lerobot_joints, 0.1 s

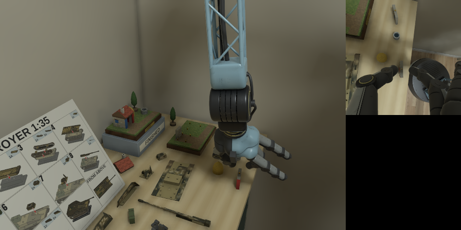R joints -61 70 4 118 88 -31 93, 355 338 83, 35 -30 -89, -47 -88 11, 27, tips 0 -26 175, 30 125 157, 0 24 178, -30 116 165. Torso joints 819. Camera -303 630 610, 88 -13 -47, -15 -99 -1
{"j1.pos": -60.7, "j2.pos": 69.9, "j3.pos": 4.0, "j4.pos": 117.9, "j5.pos": 88.0, "j6.pos": -30.6, "j7.pos": 93.0, "grip.pos": 18, "thumb_x.pos": 0.0, "thumb_y.pos": -25.9, "thumb_z.pos": 175.4, "index_x.pos": 30.3, "index_y.pos": 124.9, "index_z.pos": 156.6, "middle_x.pos": 0.0, "middle_y.pos": 24.4, "middle_z.pos": 177.8, "ring_x.pos": -30.3, "ring_y.pos": 115.5, "ring_z.pos": 164.8, "t1.pos": 818.8}

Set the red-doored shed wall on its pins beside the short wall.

{"j1.pos": -60.6, "j2.pos": 70.6, "j3.pos": 4.1, "j4.pos": 117.3, "j5.pos": 88.1, "j6.pos": -30.6, "j7.pos": 92.9, "grip.pos": 18, "thumb_x.pos": 0.0, "thumb_y.pos": -26.1, "thumb_z.pos": 175.3, "index_x.pos": 30.3, "index_y.pos": 124.1, "index_z.pos": 157.2, "middle_x.pos": 0.0, "middle_y.pos": 24.5, "middle_z.pos": 177.7, "ring_x.pos": -30.3, "ring_y.pos": 120.9, "ring_z.pos": 159.8, "t1.pos": 818.9}
